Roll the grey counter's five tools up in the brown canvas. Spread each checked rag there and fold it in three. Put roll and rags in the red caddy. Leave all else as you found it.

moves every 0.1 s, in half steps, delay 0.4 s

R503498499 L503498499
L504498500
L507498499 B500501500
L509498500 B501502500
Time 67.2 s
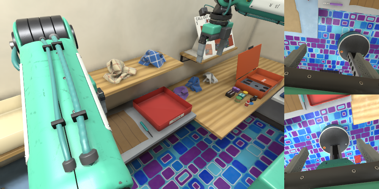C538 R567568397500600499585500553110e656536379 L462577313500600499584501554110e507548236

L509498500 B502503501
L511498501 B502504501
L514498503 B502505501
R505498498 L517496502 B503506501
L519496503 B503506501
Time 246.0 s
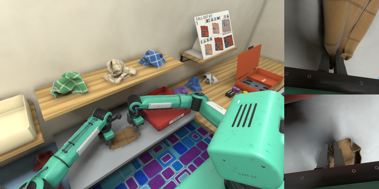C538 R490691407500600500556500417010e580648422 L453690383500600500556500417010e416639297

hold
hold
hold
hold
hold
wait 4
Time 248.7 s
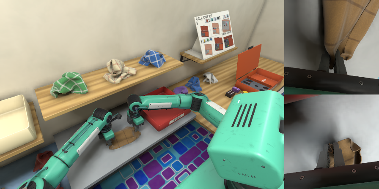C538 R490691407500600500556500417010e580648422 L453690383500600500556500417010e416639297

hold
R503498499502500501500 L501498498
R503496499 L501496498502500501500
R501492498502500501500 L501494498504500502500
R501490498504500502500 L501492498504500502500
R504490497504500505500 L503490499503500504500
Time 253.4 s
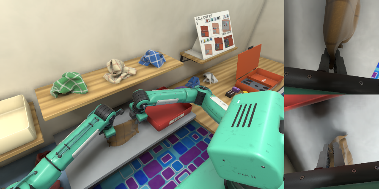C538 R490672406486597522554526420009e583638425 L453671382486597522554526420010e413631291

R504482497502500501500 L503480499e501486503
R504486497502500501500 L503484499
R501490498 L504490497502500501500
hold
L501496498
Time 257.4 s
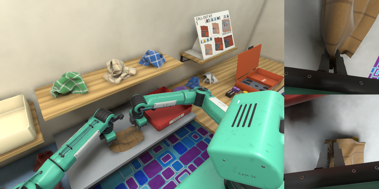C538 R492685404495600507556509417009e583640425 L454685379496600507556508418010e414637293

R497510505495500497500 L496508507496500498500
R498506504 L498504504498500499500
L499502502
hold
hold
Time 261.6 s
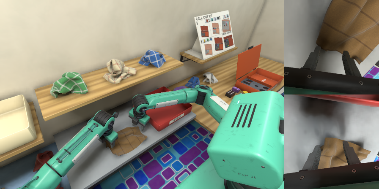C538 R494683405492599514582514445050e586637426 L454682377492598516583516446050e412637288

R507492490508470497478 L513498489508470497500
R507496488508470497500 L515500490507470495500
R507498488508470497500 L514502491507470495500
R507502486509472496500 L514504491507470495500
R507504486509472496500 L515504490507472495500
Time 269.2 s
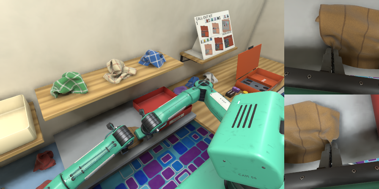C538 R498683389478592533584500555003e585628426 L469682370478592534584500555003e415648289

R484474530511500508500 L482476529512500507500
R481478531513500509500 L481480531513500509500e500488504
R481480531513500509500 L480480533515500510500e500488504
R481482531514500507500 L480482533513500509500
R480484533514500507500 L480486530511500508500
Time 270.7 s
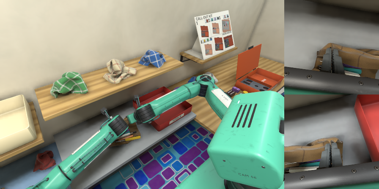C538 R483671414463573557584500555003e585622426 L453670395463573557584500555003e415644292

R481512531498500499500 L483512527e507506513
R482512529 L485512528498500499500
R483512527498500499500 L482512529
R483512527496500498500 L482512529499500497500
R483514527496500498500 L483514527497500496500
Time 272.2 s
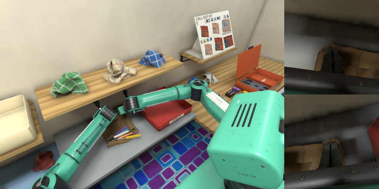C538 R467684439466578552584500555003e577628424 L437683420466578552584500555003e421646304

R498504504499500497500 L498502504498500499500
R500500500
R502498501500500500500
hold
hold
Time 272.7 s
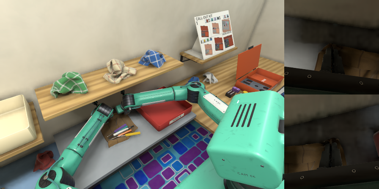C538 R464689444469583547584500555003e573630423 L434688425469583547584500555003e425647309

R501498498
hold
hold
R501498498
L501498498
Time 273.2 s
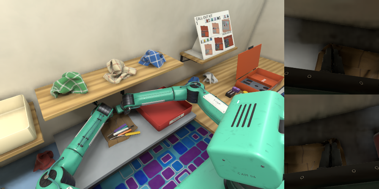C538 R464689445469583547584500555003e573630423 L434688425470583547584500555003e425647310

hold
R501498498
hold
hold
L501498498
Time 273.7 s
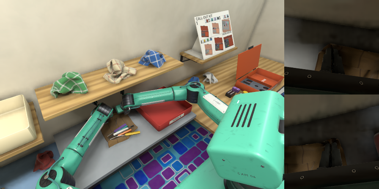C538 R464689444469583547584500555003e573630423 L434688425470583547584500555003e425647310

hold
hold
hold
hold
hold
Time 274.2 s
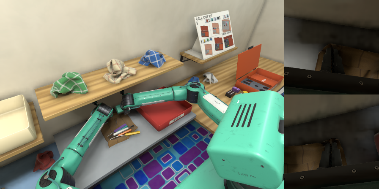C538 R464689444469583547584500555003e573630423 L434688425470583547584500555003e425647309

hold
hold
hold
hold
R501498498500500500513 L501498498500500500513
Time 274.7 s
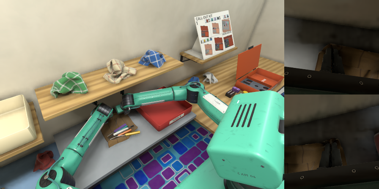C538 R464689444469583547584500555003e573630423 L434688425470583547584500555003e425647309

hold
hold
hold
hold
hold
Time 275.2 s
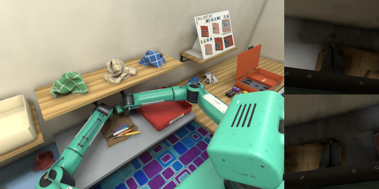C538 R464689444469583547584500555005e573630423 L434688425470583547584500555013e425647309

R503496499
hold
L501496498
R501496498
L501496498502500501500
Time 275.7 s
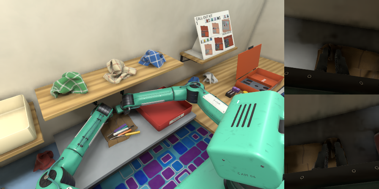C538 R463689444469583547584500555016e573630423 L434688425470583547584500555016e425647309

R501496498502500501500
R504496497
R504496497
R503492499502500501500
R504486497503500504500 L501496498
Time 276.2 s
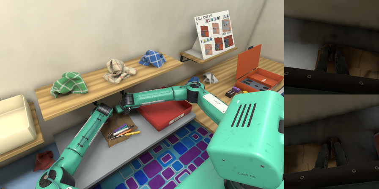C538 R464688444469583547584500555016e573630423 L434687425469583547584500555016e424647309

R508478493503500504508 L501496498502500501500
R510470489505502503500 L502494496
R514468482505504503500 L502494496501500503500
R518472474504508502500 L502490496
R523476469502512501500 L502486496502500501500
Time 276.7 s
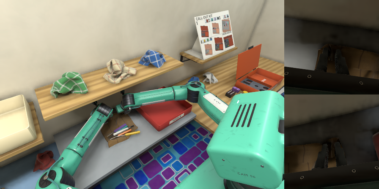C538 R464687444468582548584500555016e574630423 L433687425469583547584500555016e424647309

R525478466502514501500 L501482494504500502500
R527482462500514500500 L501480489505500503500
R527484462500516500500 L502480488
R526484464499516502503 L501480485504500502508
R525484466496516503500 L501482480
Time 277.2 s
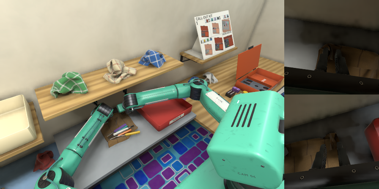C538 R469679438470579553587500549024e577625424 L434685424468581549584500555016e423646308

R523488469494520503500 L503484477
R519492472490524506500 L504486475
R517496473488524510500 L504488475502498501500
R515498476485524512500 L505490473
R514500482487520511500 L503492477e491492486
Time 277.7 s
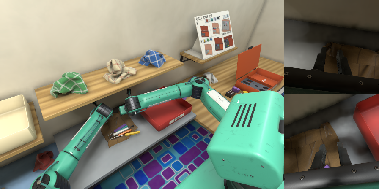C538 R475675429476579556593502536027e577624424 L434681421467579551584500555024e421645305

R507498490493510505500 L502494488e496490495
R502498496 Le501498503
hold
hold
R507498490494512506500 L504496488499502502500
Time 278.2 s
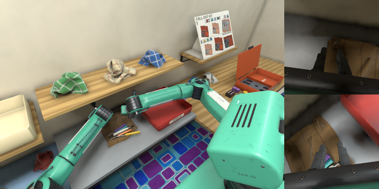C538 R479674423481584551598513514027e578626424 L434678414466579552583500555024e418644300

R513498480489524512500 L506492476
R515500476486528513500 L506490472
R515500476486526513500 L506490472498500499500
R514500478485526512500 L503492472
R513498480485526512500 L503492472498500499503
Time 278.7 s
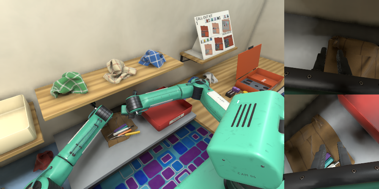C538 R480675422482585550598516509027e578626424 L435678413466579551584500555024e418644299

R514498478484526514500 L506492472
R515498476484526514500 L506492472498500499500
R514498478486526513500 L506494472495500497500
R512500477486526513500 L506496472494500494500
R509500478485526510500 L507498470494500494500
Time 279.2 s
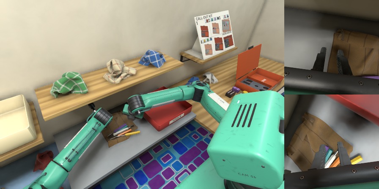C538 R483675416483589542594527481027e580631425 L436676405466579551584501555027e415643293

R508500481485526508500 L508500468491500495500
R505504482485528503500 L507500470491500495500
R504508484486530501500 L509500471491500495500
R501506485486530501500 L508500468491500495500e495492488
R501506485487530500500e486524493 L508500468492500494500
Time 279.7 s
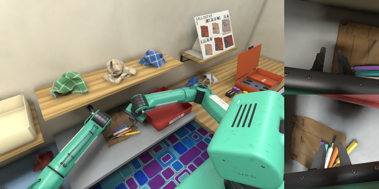C538 R487675409482593533581533451027e582636425 L437675397469583547584500555027e413643288

R502506483487530500500e486522493 L507500470492500494500
R502506483485530499500e488502496 L507502470491500495500
R501506485485530499500e489486499 L508500472491500495500
R499506484487528500500e494496499 L508498472491500495500
R501506485487528500500e493510496 L507498474491500495500
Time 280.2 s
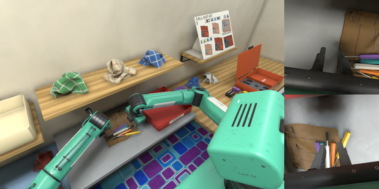C538 R487677406488596524565526428027e579640424 L439676389473587541584500555027e412641285

R501506485487528500500e491514495 L506500480494500494500
R499504488488524501500e493510496 L505500487
R501504489491520500500e494494499 L504500488496500498500
R502502492494512499500e499486502 L504498493
R503500495497506501500e501484503
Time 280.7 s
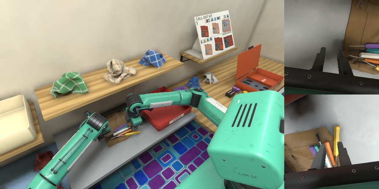C538 R487679401495599512539513409027e576641423 L440676381478592533584501555027e411641281

L504498497
hold
hold
hold
hold
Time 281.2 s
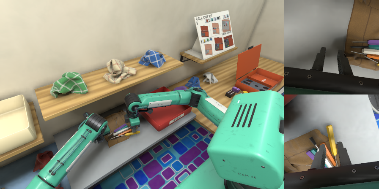C538 R487680399496600507527507404027e576638423 L441676379480593531584500555027e410641280

hold
R502498501
hold
R503498499
hold
R503498499
hold
R503500499498500499500
R504502500
R504506500498498499500
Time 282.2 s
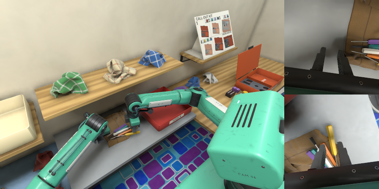C538 R487680399496600507526507404027e576638423 L441677379480593531584500555027e410641280

R506510501496498498500
R507514504495496497500
R509516505495496497500
R509518505495496497500
R508520502495496497500
R504520500
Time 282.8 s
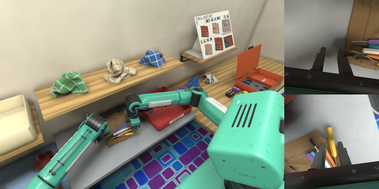C538 R487682399498600504528505404027e577640423 L441676379480593531584500555027e410641280

R502518501
R502516501
R504512500
R503508499
hold
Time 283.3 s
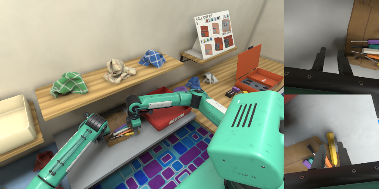C538 R489688400500600500531500405027e578643423 L441677379480593531584500555027e410641280

hold
hold
R503498499500500500495
hold
hold
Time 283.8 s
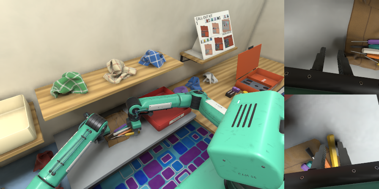C538 R489691401500600500531500405027e579644423 L441676379479593531584500555027e410641280

R503498499500500500495
hold
R501498498500500500495
hold
hold
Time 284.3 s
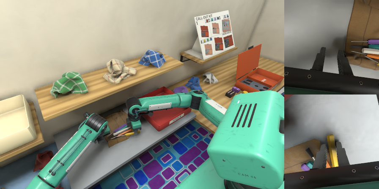C538 R489691401500600500531500405022e579644423 L441677379480593531584500555027e410641280

hold
R503500499499500502495
hold
R503500499500500500500
hold
hold
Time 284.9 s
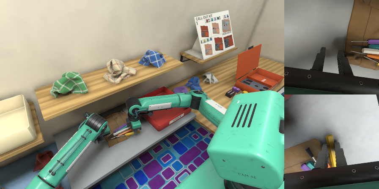C538 R489691401500600500531500405015e578644423 L441677379480593531584500555027e410641280

R502498501
hold
R501494498504500502500
R501488498505500503500
R501484498505498503500
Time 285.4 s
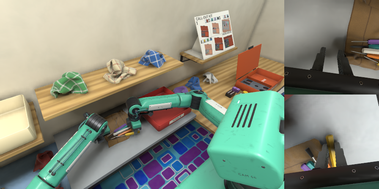C538 R489691401500600500531500405015e579644423 L441677379479593531584500555027e410641280

R501484498505498503500
R497484501507496504500
R495484502509494505500
R490488502511492506500
R484490505511488506500
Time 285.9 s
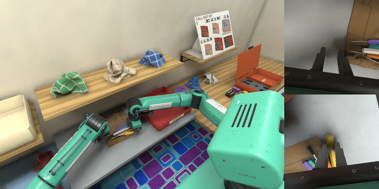C538 R489688401498600503531503405015e579643423 L441677379480593531584500555027e410641280

R481490506512486507500
R478490507512484507500
R477492508513484505500
R477496513512484504500
R475498514512484504500
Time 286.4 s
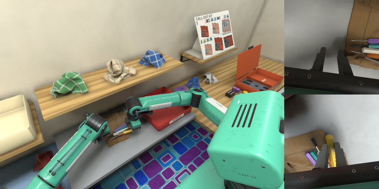C538 R485685402493599512539514409015e577640423 L441676379479593531584500555027e410641280

R474498516511486501500
R475498516511486501500
R476498515510486503500
R480498512508488502500
R484500509506490501500
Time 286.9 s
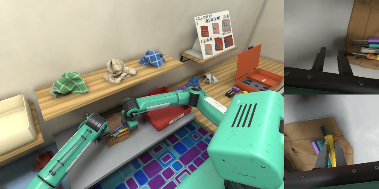C538 R478685405487597522551525418015e574637422 L441677379479593531584500555027e410641280

R491500509504494502500
R498498504502496501500
R500498500502498501500
R501498498
hold
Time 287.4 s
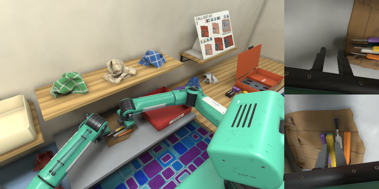C538 R472685409483595527560532426015e570636421 L441677379480593531584500555027e410641280

hold
R503498499498500499500
R502498501
R501500503496500498500
R498502504493498496500
R498502504490498493500
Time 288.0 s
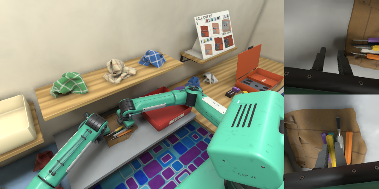C538 R472685409483595527561532427015e570636421 L441677379480593531584500555027e410641280

R498502504489498492500
R498502504489498494500
R500502504493498496500
hold
R502498501498500499500
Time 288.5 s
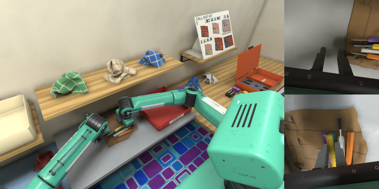C538 R471686410486596522562526426015e569636420 L441677379479593531584500555027e410641280

hold
hold
hold
R503500499
R503502499
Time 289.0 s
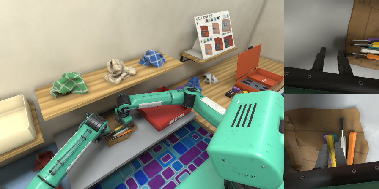C538 R470686411489598516564519426015e567636420 L441677379480593531584500555027e410641280

R503502499
R502502501
R502502501
R503502499
R503498499
hold
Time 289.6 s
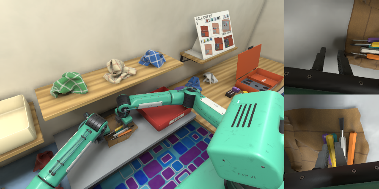C538 R470687411489598516564519426015e567637420 L441677379480593531584500555027e410641280

hold
hold
hold
hold
hold
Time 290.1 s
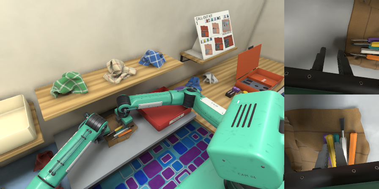C538 R470687411490598516564519426015e567637420 L441677379480593531584500555027e410641280

hold
hold
R503498499500500500510
R503498499500500500509
hold
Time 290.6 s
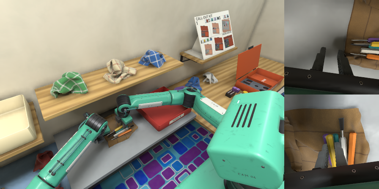C538 R470687411489598516564519426015e567637420 L441677379480593531584500555027e410641280

hold
hold
hold
R504496497
R504494497502500501500
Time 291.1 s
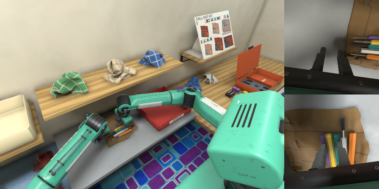C538 R470687411490598516564519426024e567637420 L441677379480593531584500555027e410641280

R504490497505500503500
R505488496511500506500
R506486494511502508540
R506486492511502508540
R508488489508502506540
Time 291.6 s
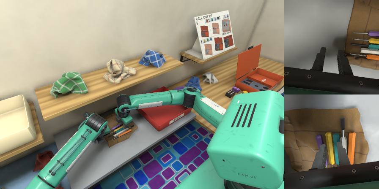C538 R470686411489598518564521426024e568636420 L441677379480593531584500555027e410641280

R508494484504504502533
R509498482498504499500
R508498484
R507498488497502501500
R506498492
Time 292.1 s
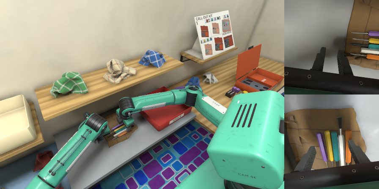C538 R472684408484595526561530427088e569635421 L441676379480593531584500555027e410641280

hold
hold
hold
R501500498498500499513
R500500500
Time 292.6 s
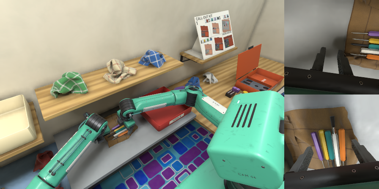C538 R473684406484596525560529425088e570635421 L441677379480593531584500555027e410641280

R497502501496502498500
R496502503495502497500
R494504503491502495500
R493506505489502494500
R493508505489502494500
R493508505489502494500
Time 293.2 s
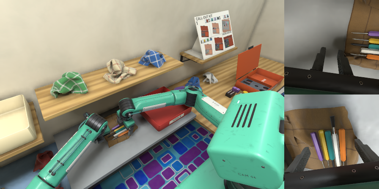C538 R472684406486596522560526424101e569636420 L441676379479593531584500555027e410641280

R494510503488502493500
R494510503488502493500
R495510504489502492500
R496510503489500492500
R498510499489500494500
